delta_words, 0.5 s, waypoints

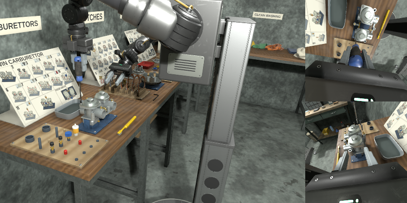R -174 420 1186, -33 42 -84, -93 0 37, 48. L -277 297 992, 2 100 4, 93 0 -37, 33. Base. Camera 1428, 3 40 92, 100 -6 0

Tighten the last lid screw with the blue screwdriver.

R away 1 tipaway 1 L right 4 down 4 near 5 cw 68 close 33 B500500500
